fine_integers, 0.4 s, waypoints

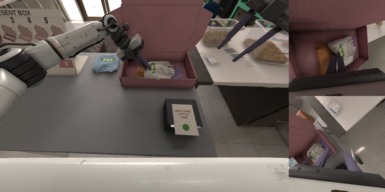R 496 -314 1003, 19 14 -97, -77 -59 -24, 60. L 593 -19 847, 3 -60 -80, -7 -80 60, 6. Base. Head 0 55. Camera 142 0 1221, 57 0 -82, 0 -100 0
49595,-31376,100279,-26235,12890,-1595,5978,59295,-1942,84674,24960,-719,616,587,0,0,0,-6,9597

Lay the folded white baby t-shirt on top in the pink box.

49594,-31369,100285,-26264,12871,-1596,5978,59238,-1960,84429,25048,-723,614,460,-6,0,1,-4,9598
